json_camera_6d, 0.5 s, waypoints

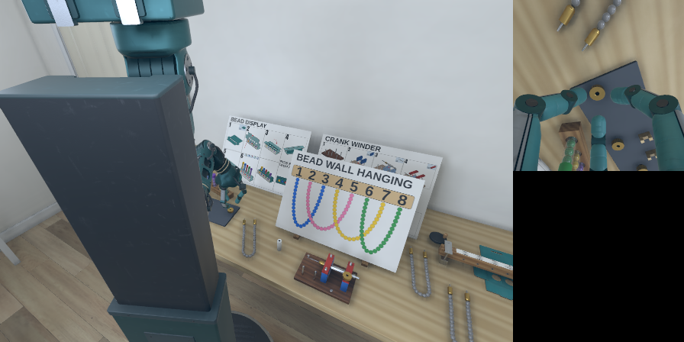R -102 119 1020, 2 84 55, -99 11 -12, 33, tips 0 -25 152, 22 13 152, -22 13 152. Base. Camera 738, -3 -83 -56
{"arm": {"position": [-0.102, 0.119, 1.020], "rotation": [0.164, 0.535, -0.829, -0.986, 0.110, -0.124], "gripper": 0.033, "thumb": [0.000, -0.025, 0.152], "index": [0.022, 0.013, 0.152], "middle": [-0.022, 0.013, 0.152]}, "base": [0.000, 0.000, 0.000]}

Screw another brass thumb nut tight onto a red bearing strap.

{"arm": {"position": [-0.109, 0.128, 1.035], "rotation": [0.224, 0.536, -0.814, -0.974, 0.147, -0.171], "gripper": 0.033, "thumb": [0.000, -0.024, 0.152], "index": [0.021, 0.012, 0.152], "middle": [-0.022, 0.013, 0.152]}, "base": [0.000, 0.000, 0.001]}
